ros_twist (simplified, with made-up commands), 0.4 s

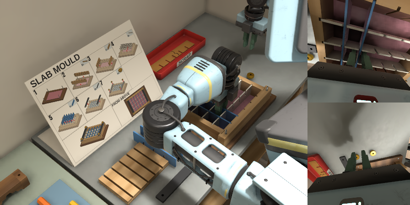R 585 -321 98, -1 0 -100, -99 -11 1, 17. L 452 -22 48, -2 0 -100, 14 -99 0, 17. Base. Camera -92 717 971, 55 -46 -70, -66 -75 -2

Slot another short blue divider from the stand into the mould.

right_twist: {linear: {x: 0.000, y: 0.000, z: 0.000}, angular: {x: 0.00, y: 0.00, z: 0.00}}
right_gripper: {position: 0.017}
left_twist: {linear: {x: 0.002, y: 0.003, z: 0.067}, angular: {x: 0.00, y: 0.00, z: 0.00}}
left_gripper: {position: 0.017}
cmd_vel: {linear: {x: 0.000, y: 0.000}, angular: {z: 0.000}}
